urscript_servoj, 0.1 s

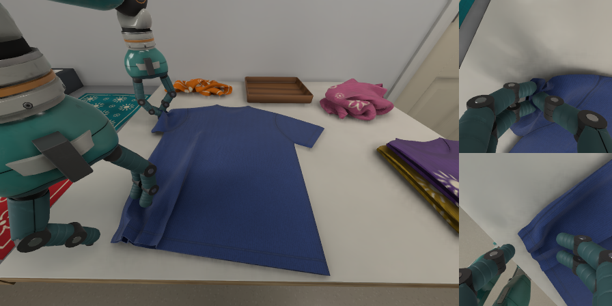R joints 93 6 -86 89 -97 78 -42, 297 145 852, 0 0 -100, 82 -58 0, 48, tips 0 -33 145, 12 32 147, -12 33 147. L joints 80 30 -69 42 -99 81 -33, 610 191 835, 1 2 -100, 50 -87 -1, 0, tips 0 5 142, 12 -7 145, -12 -6 144. Torso joints 486. Base. Head 0 42. Camera 192 0 1049, 74 0 -67, 0 -100 0
servoj([1.6309, 0.1063, -1.5040, 1.5595, -1.6926, 1.3601, -0.7353]) # right
rq_move(158) # right
set_thumb([0.000, -0.033, 0.145]) # right
set_index([0.012, 0.032, 0.147]) # right
set_middle([-0.012, 0.033, 0.147]) # right
servoj([1.3892, 0.5242, -1.2068, 0.7344, -1.7354, 1.4063, -0.5702]) # left
rq_move(255) # left
set_thumb([0.000, 0.005, 0.142]) # left
set_index([0.012, -0.007, 0.145]) # left
set_middle([-0.012, -0.006, 0.144]) # left
set_torso([0.486])
set_base([0.000, 0.000, 0.0000])
set_head([-0.0017, 0.7326])

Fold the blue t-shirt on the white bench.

servoj([1.6381, 0.1006, -1.5087, 1.5484, -1.6854, 1.3537, -0.8878]) # right
rq_move(159) # right
set_thumb([0.000, -0.032, 0.145]) # right
set_index([0.012, 0.031, 0.147]) # right
set_middle([-0.012, 0.032, 0.146]) # right
set_thumb([0.000, -0.014, 0.130]) # left
set_index([0.012, 0.011, 0.136]) # left
set_middle([-0.012, 0.009, 0.137]) # left
set_head([-0.0038, 0.7338])
